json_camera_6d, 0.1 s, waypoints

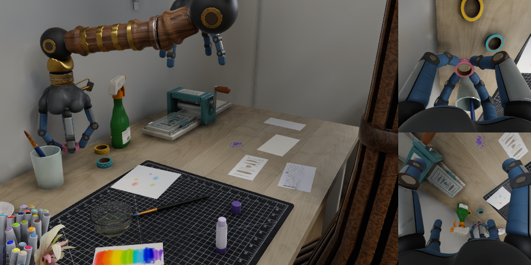R -25 -240 1148, 0 93 38, -52 32 -79, 195, tips 0 -110 179, 109 0 179, 0 109 179, -109 0 179. L -367 33 1043, -2 92 38, 92 -13 36, 41, tips 0 30 178, 29 0 177, 0 -30 178, -29 0 177. Camera 1251, 1 -93 -38
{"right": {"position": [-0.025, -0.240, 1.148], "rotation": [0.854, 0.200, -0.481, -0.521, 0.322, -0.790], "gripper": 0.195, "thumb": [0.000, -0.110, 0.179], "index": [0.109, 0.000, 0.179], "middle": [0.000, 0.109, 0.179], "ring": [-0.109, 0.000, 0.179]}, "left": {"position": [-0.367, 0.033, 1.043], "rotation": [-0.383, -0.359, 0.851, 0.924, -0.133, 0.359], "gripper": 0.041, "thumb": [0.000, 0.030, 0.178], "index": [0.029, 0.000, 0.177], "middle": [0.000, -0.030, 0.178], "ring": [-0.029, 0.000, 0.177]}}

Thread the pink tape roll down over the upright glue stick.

{"right": {"position": [-0.026, -0.240, 1.148], "rotation": [0.854, 0.202, -0.480, -0.521, 0.322, -0.791], "gripper": 0.195, "thumb": [0.000, -0.110, 0.179], "index": [0.109, 0.000, 0.179], "middle": [0.000, 0.109, 0.179], "ring": [-0.109, 0.000, 0.179]}, "left": {"position": [-0.315, -0.005, 0.979], "rotation": [-0.382, -0.355, 0.853, 0.924, -0.137, 0.356], "gripper": 0.026, "thumb": [0.000, 0.019, 0.173], "index": [0.015, 0.000, 0.171], "middle": [0.000, -0.014, 0.171], "ring": [-0.014, 0.000, 0.171]}}
